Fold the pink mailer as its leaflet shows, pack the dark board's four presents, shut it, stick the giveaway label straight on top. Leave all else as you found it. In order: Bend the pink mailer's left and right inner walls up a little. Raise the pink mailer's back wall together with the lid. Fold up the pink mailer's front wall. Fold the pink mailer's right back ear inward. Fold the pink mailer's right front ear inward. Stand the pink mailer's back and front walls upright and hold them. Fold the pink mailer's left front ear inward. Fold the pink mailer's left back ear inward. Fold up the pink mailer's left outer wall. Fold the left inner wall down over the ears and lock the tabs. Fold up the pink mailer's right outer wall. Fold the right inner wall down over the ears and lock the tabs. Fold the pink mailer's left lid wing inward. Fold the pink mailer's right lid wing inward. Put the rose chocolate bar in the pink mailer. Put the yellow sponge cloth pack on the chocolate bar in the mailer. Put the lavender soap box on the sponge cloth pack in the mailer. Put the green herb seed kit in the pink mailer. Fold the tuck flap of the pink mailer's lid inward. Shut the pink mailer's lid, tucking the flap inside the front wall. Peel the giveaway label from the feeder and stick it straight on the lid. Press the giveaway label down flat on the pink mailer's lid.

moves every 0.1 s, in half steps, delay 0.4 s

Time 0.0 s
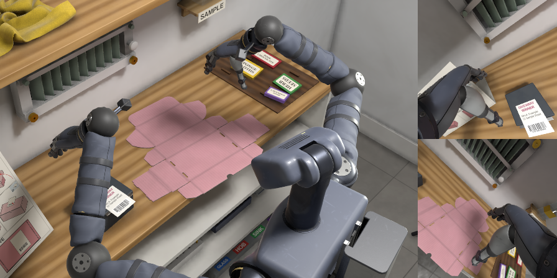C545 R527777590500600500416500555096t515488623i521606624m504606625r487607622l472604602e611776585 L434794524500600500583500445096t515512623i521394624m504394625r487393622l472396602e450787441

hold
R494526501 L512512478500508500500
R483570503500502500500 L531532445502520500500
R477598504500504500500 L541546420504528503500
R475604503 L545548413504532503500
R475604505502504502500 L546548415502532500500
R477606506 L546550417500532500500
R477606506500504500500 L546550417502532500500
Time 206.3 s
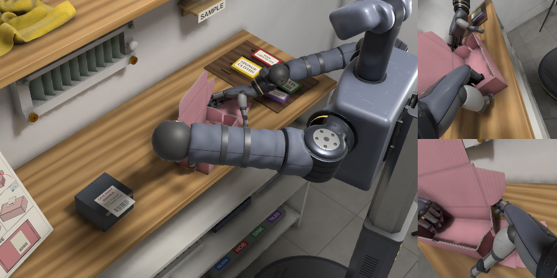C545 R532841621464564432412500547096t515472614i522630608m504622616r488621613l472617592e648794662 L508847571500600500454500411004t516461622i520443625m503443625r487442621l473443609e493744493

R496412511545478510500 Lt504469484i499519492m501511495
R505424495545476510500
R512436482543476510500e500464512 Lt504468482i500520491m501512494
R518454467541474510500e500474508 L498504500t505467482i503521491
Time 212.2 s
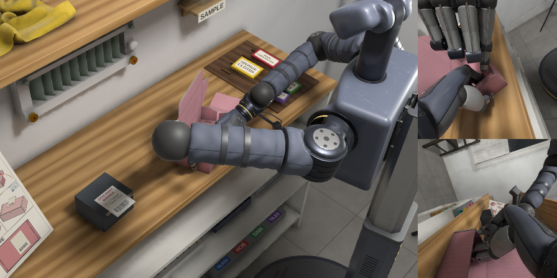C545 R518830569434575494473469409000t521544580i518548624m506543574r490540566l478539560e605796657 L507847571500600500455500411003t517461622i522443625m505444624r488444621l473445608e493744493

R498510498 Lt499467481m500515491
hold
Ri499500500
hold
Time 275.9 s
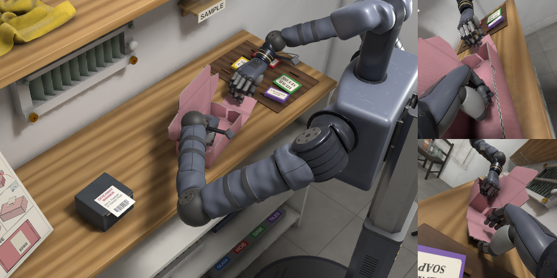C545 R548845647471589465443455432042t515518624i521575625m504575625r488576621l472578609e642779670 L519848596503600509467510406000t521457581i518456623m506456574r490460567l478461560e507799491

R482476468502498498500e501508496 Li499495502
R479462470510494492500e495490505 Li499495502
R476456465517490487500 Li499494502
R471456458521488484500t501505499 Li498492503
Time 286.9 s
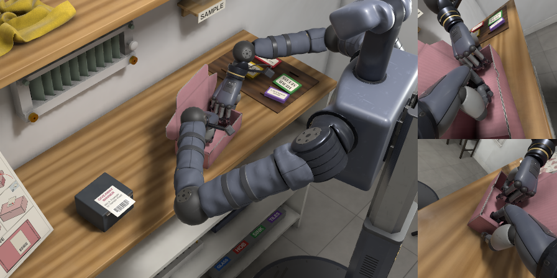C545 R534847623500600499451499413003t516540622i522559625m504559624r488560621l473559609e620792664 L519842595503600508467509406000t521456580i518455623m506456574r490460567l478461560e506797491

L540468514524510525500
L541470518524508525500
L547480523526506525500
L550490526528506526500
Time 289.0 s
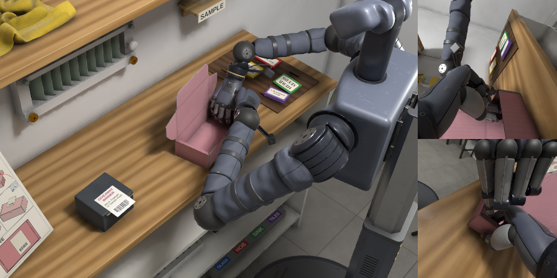C545 R534847623500600499451499413003t516540622i522558625m505559624r488559621l473559609e620792664 L541831617463575555446531421000t521456580i517452625m506456574r490460567l478461560e518812498

hold
Rt503524489m500490496r500496498 Li500501500
hold
Rt502519493i499488496m500493497r500497499 Li500502499
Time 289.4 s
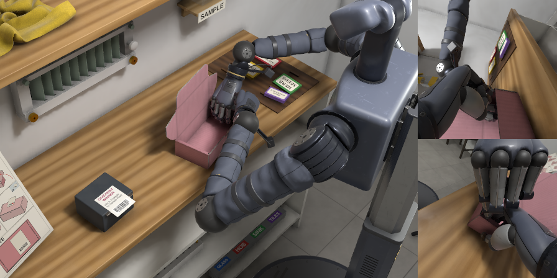C545 R534847623500600500451499413003t516540622i522558625m505559624r488559621l473559609e620792664 L541833617463574556446532422000t521456580i517452625m506456574r490460567l478461560e519813497

R502506502t501507498i500496499m500498499r500499500
Rt500499500i500501500m500501500r500501500l500501500 Li500501500
R503504505i500502500m500502500r500502500l500502500 L496514499i500499500
Rt500499499 L494518497
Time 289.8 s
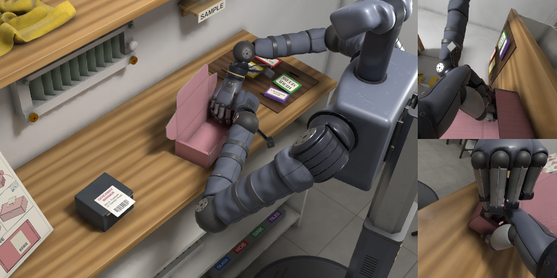C545 R534847623500600500451499413004t516540622i522558625m505558624r488559621l473559609e620792664 L541833617463574556446532422000t521456580i517452624m506456574r490460567l478461560e519813497

L493524497
L492526499i500498501
Ri500499499m500499499 L492528499
Ri500498499
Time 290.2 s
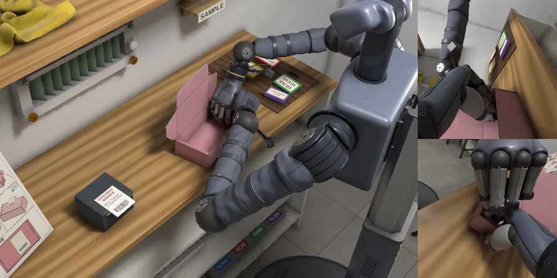C545 R534847623500600500451500413008t516538622i522561625m505561624r488561621l473561609e620792664 L541833617463574556446532422000t521456580i517453624m506456574r490460567l478461560e519813497

Rt499493502i499501500m499502501r500501501l500503500 Li501504499
Rt500500501i499498500m499501501r500496501l500499500 Li501505499
Rt501510497i499493498m500498500 Li501507498
Rt502520492i499488496m500495498 Li501508498
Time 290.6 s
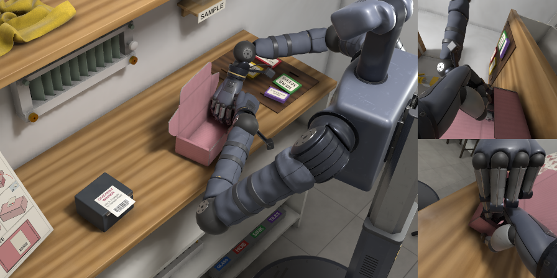C545 R535847623500600500451500413008t516538622i522561625m505561624r488561621l473561609e620792664 L541833616463573557446533423000t521456580i516446626m506456574r490460567l478461560e519813496

Rt499494502i500502501m500501501r500503499l500504500
Rt499490503i500503501r500505499 Li502511497
Rt499489503i501504501
Rt500495501r500502500 Li502512496
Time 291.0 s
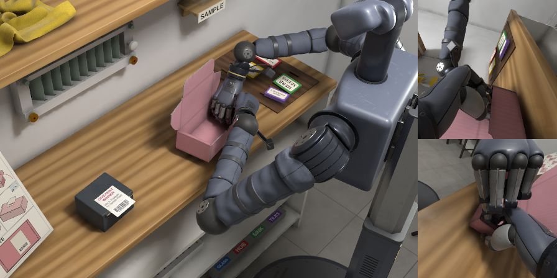C545 R535847623500600500451500413007t516539622i521560625m504561624r488560622l473561609e620792664 L541834617464573557446533423000t521456580i516444627m506456574r490460567l478461560e520814496

Rt500499500i501500500r500499500 L489524496i502512496
Rt500502500i500499500 L485526491i502513495
Rm500499500 L485526491
L487526494i502512495
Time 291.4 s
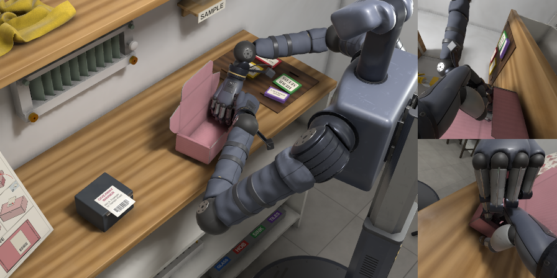C545 R535847623500600500451500413019t515529625i521563626m504563625r488564622l473565609e620792664 L541833617463573558446534423000t521456580i516447626m506456574r490460567l478461560e519814496

L487526495i503515494
Li503517493
Ri499499499m500499499 L489526496i503518493
Ri499498499 Li503519493
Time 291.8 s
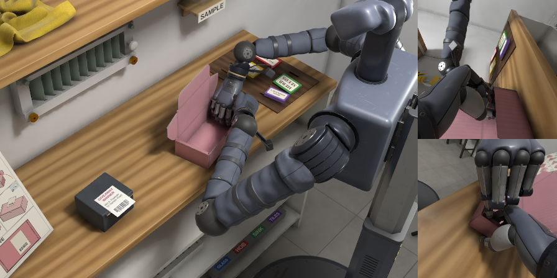C545 R535847623500600500451500413017t515531625i521563626m504563626r488563622l473565609e620792664 L540833615463573558446534423000t521456580i516447626m506456574r490460567l478461560e519813495

L489528496492498500500
Ri500498500 L493530495i500518493
Li502518493
Rm500498500 L493528495i501517493
Rm500498499 L501524496i499516493
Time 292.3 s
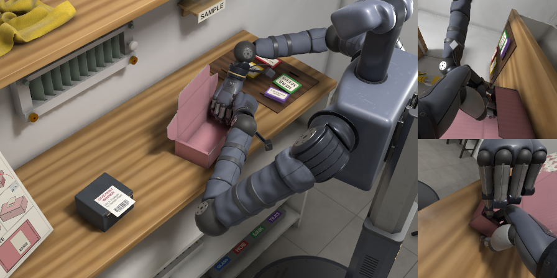C545 R535847623500600500451500413017t515531625i521563625m504563625r488563622l473565609e620792664 L540833615463573558446534423000t521456580i519447626m506456574r490460567l478461560e519813494

Rm500498499 L499510504i503516493
Ri500497499m500498499 L501500504
L502492500
L503482496
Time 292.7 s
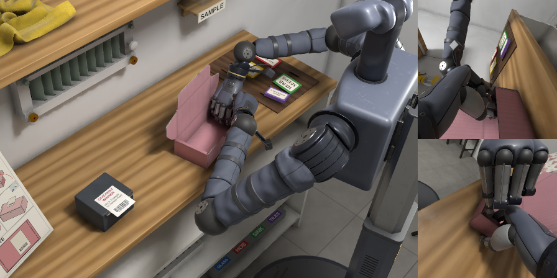C545 R535847623500600500451500413017t515531625i521563626m504563626r488563622l473565609e620792664 L540833616463573557446533423000t521456580i517451625m506456574r490460567l478461560e519813495

Ri501500500m500500501 L503470496i499497501
Ri500501501m500501501 L503482496i499494503
L500494498i499493503
Ri500501500 Li499495502
